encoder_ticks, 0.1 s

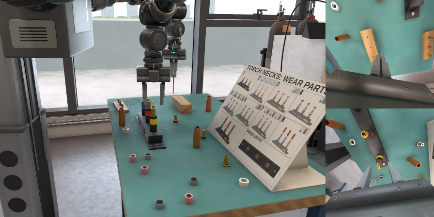R joints 96 -2 -113 119 -67 -5 -62, 362 -26 149, 0 0 -100, 100 0 0, 46. L joints 101 48 -117 114 -70 0 49, 465 340 172, 0 0 -100, -96 26 0, 3. Torso joints 833. Base. Camera 342 -919 414, 6 95 -31, 100 -6 1
3145,2030,765,3397,1287,1991,1339,46,3202,2591,712,3340,1256,2045,2600,3,833,0,0,2048

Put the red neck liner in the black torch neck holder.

3144,2031,765,3398,1286,1990,1351,46,3202,2591,712,3339,1256,2045,2600,0,833,0,0,2048
